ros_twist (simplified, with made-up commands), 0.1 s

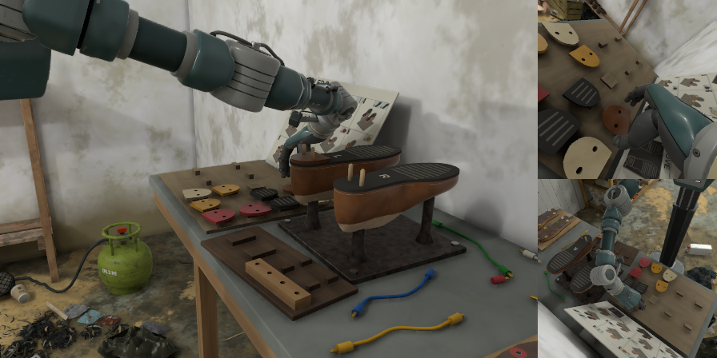R 636 50 869, 0 0 -100, -15 99 0, 72, tips 15 3 124, 24 90 125, 6 90 125, -10 40 66, -21 39 60. Base. Camera 51 -860 1226, 46 83 -32, 87 -49 0

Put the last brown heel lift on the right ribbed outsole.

twist: {linear: {x: 0.002, y: 0.005, z: -0.059}, angular: {x: 0.00, y: 0.00, z: 0.00}}
gripper: {position: 0.072}
thumb: {thumb_x: 0.000, thumb_y: 0.000, thumb_z: 0.000}
index: {index_x: 0.000, index_y: 0.000, index_z: 0.000}
middle: {middle_x: 0.000, middle_y: 0.000, middle_z: 0.000}
ring: {ring_x: 0.000, ring_y: 0.000, ring_z: 0.000}
little: {little_x: 0.000, little_y: 0.000, little_z: 0.000}
cmd_vel: {linear: {x: 0.000, y: 0.000}, angular: {z: 0.00}}
